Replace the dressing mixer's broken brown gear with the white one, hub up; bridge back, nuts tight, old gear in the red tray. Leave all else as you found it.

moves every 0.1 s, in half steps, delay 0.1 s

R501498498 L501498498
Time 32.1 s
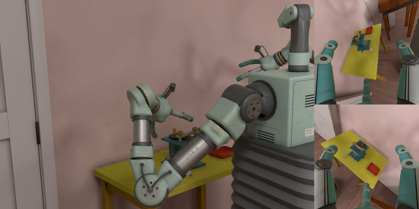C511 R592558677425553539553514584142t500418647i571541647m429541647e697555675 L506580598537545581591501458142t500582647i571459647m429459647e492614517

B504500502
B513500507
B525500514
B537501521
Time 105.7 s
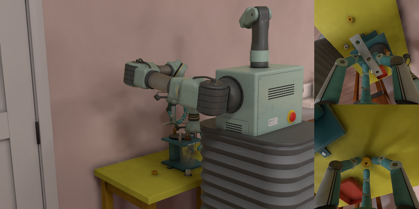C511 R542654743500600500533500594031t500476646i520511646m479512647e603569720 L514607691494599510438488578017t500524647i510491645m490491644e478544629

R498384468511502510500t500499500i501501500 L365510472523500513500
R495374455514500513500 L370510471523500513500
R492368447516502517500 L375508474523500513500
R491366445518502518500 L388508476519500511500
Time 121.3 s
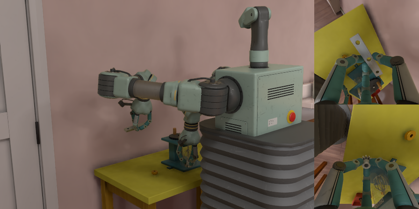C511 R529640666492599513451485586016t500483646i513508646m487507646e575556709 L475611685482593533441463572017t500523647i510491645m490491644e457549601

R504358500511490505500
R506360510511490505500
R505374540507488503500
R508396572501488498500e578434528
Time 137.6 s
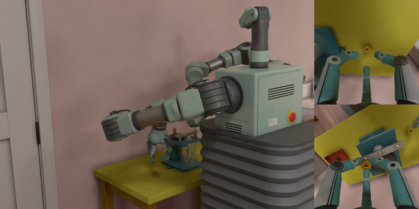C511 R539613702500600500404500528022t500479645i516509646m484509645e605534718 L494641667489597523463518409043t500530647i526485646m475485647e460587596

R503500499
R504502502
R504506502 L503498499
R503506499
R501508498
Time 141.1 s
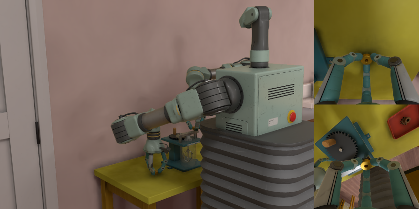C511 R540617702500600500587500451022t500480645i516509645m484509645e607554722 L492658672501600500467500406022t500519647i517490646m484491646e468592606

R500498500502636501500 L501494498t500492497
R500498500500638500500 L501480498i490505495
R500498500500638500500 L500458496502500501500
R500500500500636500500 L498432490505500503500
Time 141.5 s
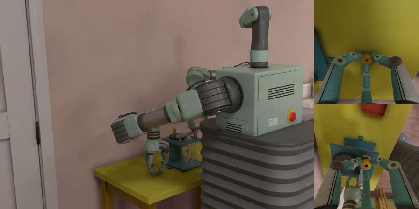C511 R540617702500600500525500403022t500480645i516509645m484509645e608559722 L492657672501600500466500406021t500519646i517491646m485491646e467592606

R502500501500636500500 L494412480508498506500
R502498501500636500500 L492398465515498510500
R502498501500638500500 L488390455520498514500
R503498499500636500500 L487388447524498516500
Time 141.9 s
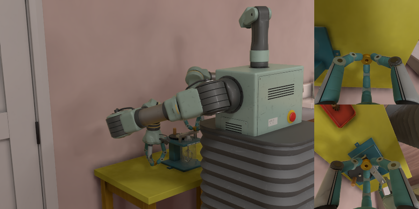C511 R540617702500600500448500415022t500480645i516509645m484509645e607565721 L491644669498600505467504406021t500519646i517491646m485491646e463585603

R503498499500636500500e491546491 L486384445524498516500
R503498499500636500500 L486386445525498516500
R503500499500630500500t500504499i494496498m505496498 L488386446524498516500
R503498499500592500500t500501499i498499499m502499499 L488396450522498515500
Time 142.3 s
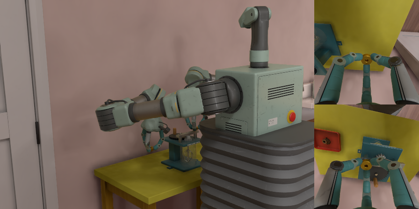C511 R540617702500600500402500479022t500480645i516509645m484509645e606572720 L488625661488597519467514407021t500519646i517491646m485491646e456575592

R503496499500540500500t500499500i501500500m499500500 L492408456519498511500
R503496499500468500500t500498500i502501500m498501500 L493430468515498510500
R503496499500412500500t500498500 L496450476510500507500
R503496499500376500500 L497470488i489504495m510505495
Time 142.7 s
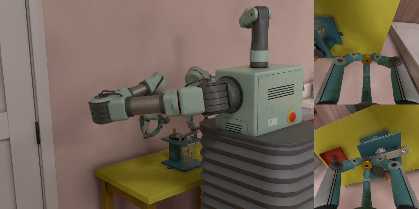C511 R540617702500600500400500506026t500478645i518510645m482511645e606574720 L485608653480593532467524409021t500519646i517491646m485491646e451565582

R503496499500364500500 L501486494502500501500
R503496499500362500500
R503498499500362500500i501501500m499501500
R503498499500360500500t500499500i502501500m498501500
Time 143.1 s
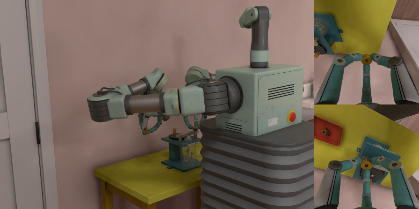C511 R540617702500600500419500441027t500477645i518511645m482511645e607568721 L485605652479592533467525409021t500519646i516490646m484491646e451565581

R501498498500360500500
R501496498500360500500t500498501i502501501m498501501
R501496498500362500500i502501501m498501501
R503496499500362500500t500498501i502501501
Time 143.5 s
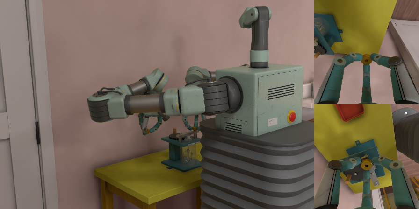C511 R540617702500600500489500401031t500476645i520512645m480512645e607561722 L485605652479592533467525409021t500519646i516490646m484491646e451565581

R503498499500362500500
R503498499500362500500
R504498497500362500500
R502496496500362500500
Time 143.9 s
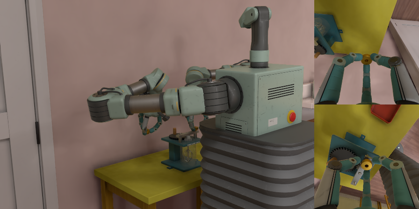C511 R540617703500600500565500424034t500475646i522512646m479513646e607555722 L485605652479592533467525409021t500519646i516490646m484491646e451565581

R502498496500360500500e496480498 Lt500492496i490505496m511504495
R501496498500360500500
R503498499500360500500
R503496499500362500500
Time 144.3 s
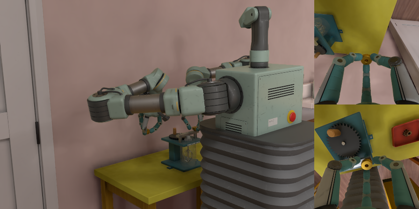C511 R540617702500600500600500496034t500475646i522512646m479513646e607550722 L485605652480592533467525409022t500518646i517490646m485490646e451565581

R503498499500362500500
R501496498500362500500
R503498499500362500500 Lt500493497i488505494m510506495
R503498499500362500500
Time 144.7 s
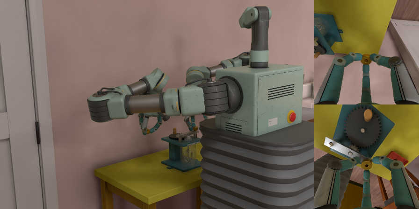C511 R540617702500600500571500571034t500475646i522512646m479513646e607546721 L485605652479592533467525409022t500518646i517489646m485489646e451565581

R503498499500360500500
R503498499500360500500 Li489505495m510505495
R501496498500360500500
R501496498500362500500
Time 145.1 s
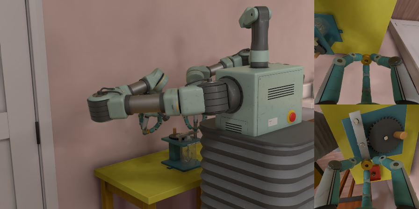C511 R540617702500600500496500600034t500475646i522512646m479513646e606541720 L485605652479592533467525409021t500518646i516489646m485490646e451565581

R501498498500362500500
R503498499500362500500
R503498499500368500500t500504500i497498500m503498500
R503496499501406498500i496498500
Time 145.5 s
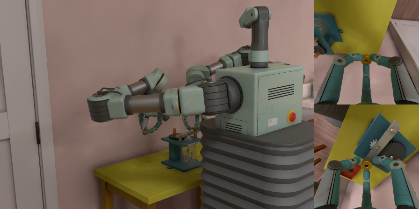C511 R540617702500600500424500565034t500475646i522512646m479513646e606538719 L485605652480592533467525409021t500518646i516489646m484490646e451565581

Rt500505500
Rt500504500i496498500m503498500
Rt500504500i496498500m503498500
Rt500499500i496498500m503498500
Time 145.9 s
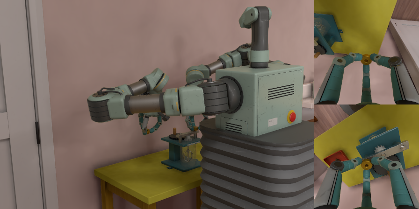C511 R540617702500600500404500529026t500479647i518511646m482511646e605536719 L485605652480592533467525409021t500518646i516489646m484490646e451565581

Rt500502499i497498499m502499499
Rt500506497i493496496m506497497
R503500499t500510496i490494494m510494495
Ri490494494
hold
R503500499
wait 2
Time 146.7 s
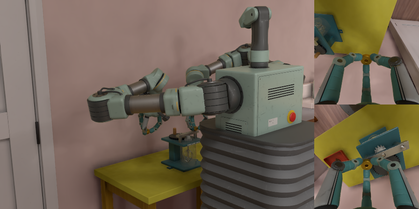C511 R540617702500600500405500530022t500481646i517509646m483510646e605536719 L485605652480592533467525409021t500518646i516489646m484490646e451565581

R503500499499546502500
R503500499499592502500 Li488504495m511505495
R504500500499628502500
R503498499500636500500
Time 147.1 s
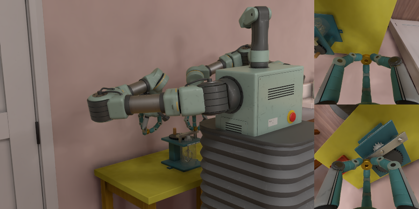C511 R540617702500600500418500557022t500481646i517509646m484510646e605537719 L485605652480592533467525409022t500518646i516489646m484490646e451565581

R503498499500640500500
R503498499500640500500
R503498499500640500500
R503498499500640500500i489496496m507493496
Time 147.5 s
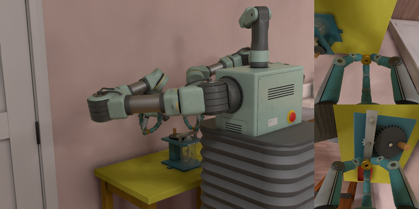C511 R540617702500600500486500599022t500481646i517509646m484510646e606540720 L485605652480592533467525409022t500518646i516489646m484490646e451565581

R503498499500640500500
R503498499500640500500
R503500499502640501500
R503498499502640501500e500538504 Lm511504495
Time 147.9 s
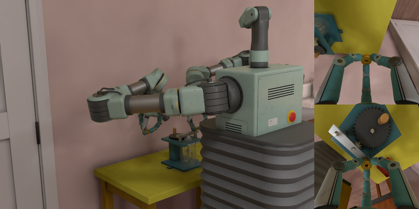C511 R540617702500600500564500577022t500481646i517509646m484510646e607544721 L485605652480592533467525409022t500518646i516489646m484490646e451565581

R503498499500640500500
R503498499499638502500
R503498499500638500500
R503498499500638500500
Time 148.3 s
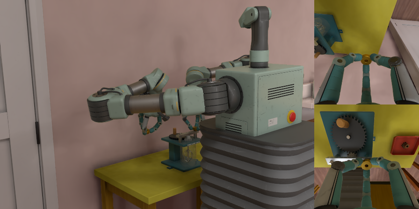C511 R540617703500600500600500495022t500481646i517509646m483510646e608551722 L485605652480592533467525409022t500518646i516489646m485489646e451565581

R503498499500640500500
R503498499500640500500
R503498499500640500500
R503498499500640500500
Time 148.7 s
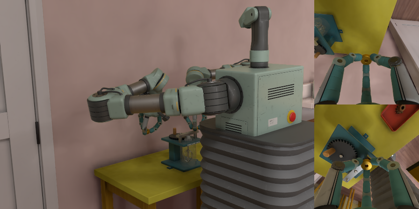C511 R540617703500600500572500430022t500481646i516509646m483510646e608555722 L485605652480592533467525409022t500518646i516489646m485489646e451565581

R503498499500640500500
R503498499500640500500
R503498499500640500500i490495495m509493495
R503498499500638500500
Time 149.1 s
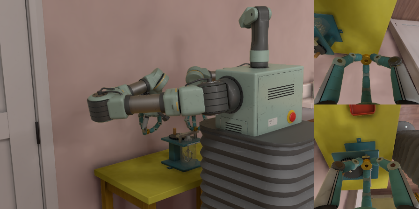C511 R540617703500600500497500400022t500481646i516510646m483510646e608561722 L485605652480592533467525409022t500518646i516489646m485489646e451565581

R503498499500638500500
R503498499500638500500
R503498499500640500500
R503498499500640500500
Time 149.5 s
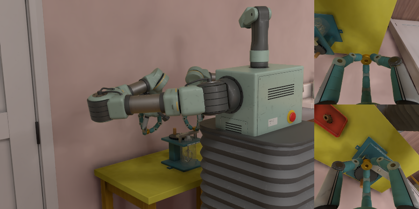C511 R540617703500600500418500442022t500481646i516510646m483510646e607568721 L485605652480592533467525409022t500518646i516489646m485489646e451565581

R503498499500640500500
R503498499500632500500t500505498i492496497m507495497
R503498499500592500500t500502499i497499499m502498499
R502498501500540500500t500499500i501500500m499500500
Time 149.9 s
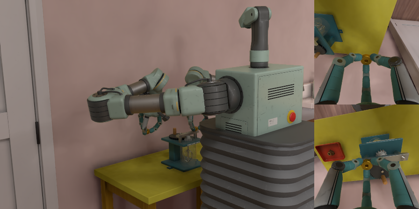C511 R540617702500600500400500509023t500481646i517510646m483510646e606573720 L485605652480592533467525409022t500518646i516489646m485489646e451565581

R502498501500468500500t500498500i502501500m498501500 Lt500494498i489506495m512504495
R503498499500412500500t500497500i502502500m497501500
R503498499500376500500t500496500i503502500m496502500
R503496499500364500500t500497500m498501500
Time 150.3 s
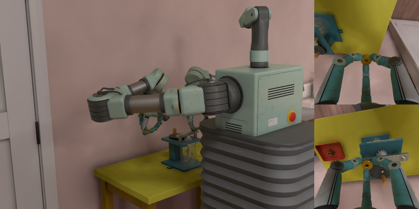C511 R540617703500600500401500490028t500478646i519512647m481511646e606573720 L485605652480592533467525409022t500518646i516489646m485489646e451565581

R503496499500362500500t500497500m498501500e500468504
R503496499500362500500 Li488504494
R501498498499362502500i501500500
R501498498499362502500m499501501
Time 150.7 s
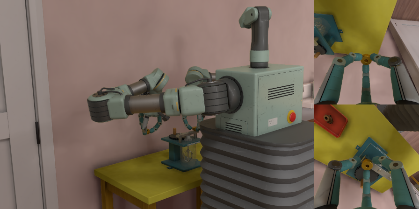C511 R540617703500600500440500420034t500475646i521513647m479512646e607567721 L485605652480592533467525409022t500518646i516489646m485489646e451565581

R502498496500362500500
R502496496502360501500
R503496499502360501500
R503498499500360500500
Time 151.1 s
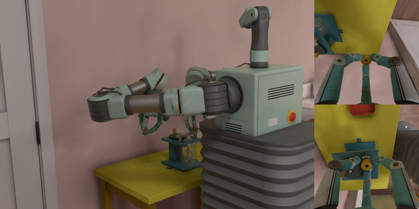C511 R540617703500600500518500402035t500475646i522513647m477513647e608560722 L485605652479592533467525409022t500518646i516489646m485489646e451565581

R503498499500362500500
R501498498500362500500
R501496498500362500500
R503496499500362500500
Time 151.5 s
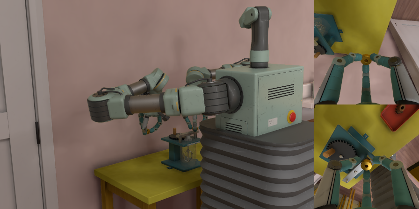C511 R540617703500600500584500446035t500475646i522513647m477513647e608554722 L485605652479592533467525409022t500518646i516489646m485489646e451565581

R503496499500362500500 Li488504495m511506495
R503498499500362500500
R502498496500360500500
R501498498500360500500
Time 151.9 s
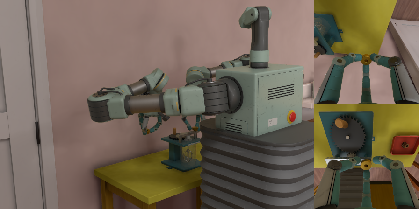C511 R540617703500600500594500534035t500475646i522513647m477513647e607547721 L485605652479592533467525409022t500518646i516488646m484489646e451565581

R501498498499360502500
R503496499499362502500
R503498499500362500500
R503496499502362501500
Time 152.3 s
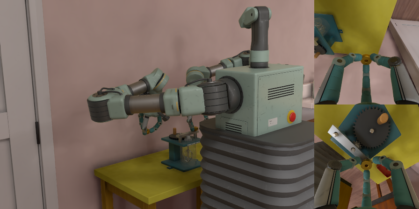C511 R540617703500600500548500588035t500475646i522513647m477513647e607544721 L485605652480592533467525409022t500518646i516488646m484489646e451565581

R501498498500360500500
R503496499500360500500
R503498499500362500500
R503498499500362500500
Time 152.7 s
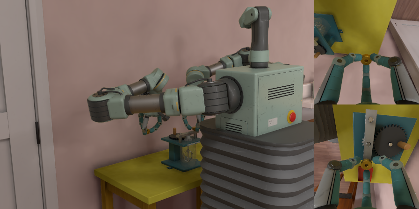C511 R540617703500600500468500595035t500475646i522513647m477513647e606540720 L485605652480592533467525409022t500518646i516488646m484489646e451565581

R504498497500362500500 Li488505494m512504494
R501498498500368500500t500503501i496498500m504497500
R501496498500406500500t500504501i495497500m505497500
Rt500505500m505497500 Li489505495m511504495
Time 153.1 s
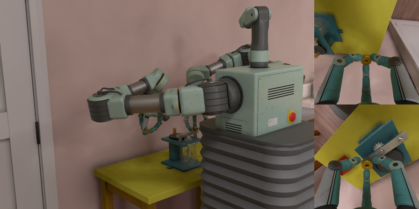C511 R540617703500600500410500543032t500476647i521512647m479512647e605537719 L485605652479592533467525409022t500518646i516489646m485489646e451565581

Rt500506500i495497500m505497500
Rt500506500i499500500m505497500
Rt500501500m505497500
Rt500503498i495497498m504498498
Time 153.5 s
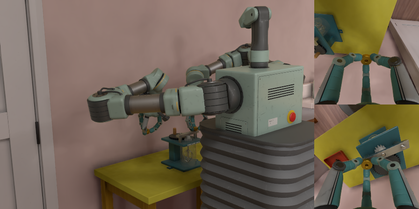C511 R540617703500600500405500531024t500481648i518511647m484510648e605536719 L485605652479592533467525409022t500518646i516489646m485489646e451565581

Rt500507496i490494495m508495495
R504500497500508500500i490493495m508495495
R504498497500546500500
R503498499500590500500i491494496
R503498499500624500500
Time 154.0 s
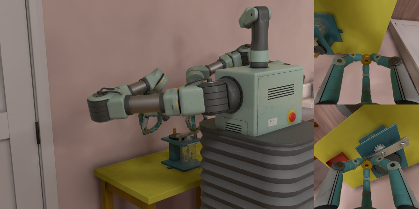C511 R540617703500600500414500551022t500481647i517510647m484509647e605537719 L485605652480592533467525409022t500518646i516489646m485489646e451565581

R503498499500636500500
R503498499502638501500t500507497i490494495m509494495
R503498499500640500500t500509497i488494495m510494495
R501498498500640500500t500510496i487494494m510493494
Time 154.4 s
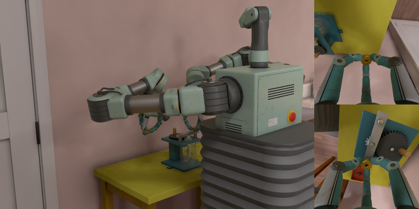C511 R540617703500600500468500595022t500481647i517509647m485509646e606539720 L485605652480592533467525409022t500518646i516489646m485489646e451565581

R501498498500640500500e504530506
R503498499500640500500
R503498499500640500500
R503498499500640500500
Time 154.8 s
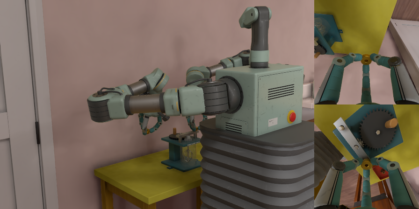C511 R540617702500600499557501582021t500481647i516510647m484509646e607545721 L485605652480592533467525409022t500518646i516489646m485489646e451565581

R502498501500640500500
R503498499500638500500 Li489504495m512505494
R502498501500638500500
R503498499500640500500i490493495m512494495
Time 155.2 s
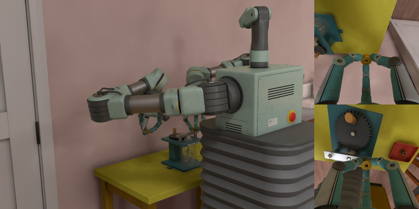C511 R540617702500600499597500524021t500481647i516510646m484509646e607548721 L485605652480592533467525409022t500518646i516489646m485489646e451565581

R503498499500640500500
R503498499500640500500 Lm511505495
R503498499500640500500
R503498499500640500500
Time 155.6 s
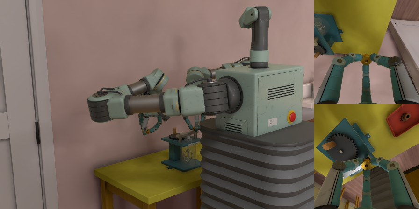C511 R540617702499600500583500445021t500481647i516509647m484509647e608553722 L485605652480592533467525409022t500518646i516489646m485489646e451565581

R503498499500640500500
R504498502498638499500
R504498500498638499500e495544497
R504498500498640499500
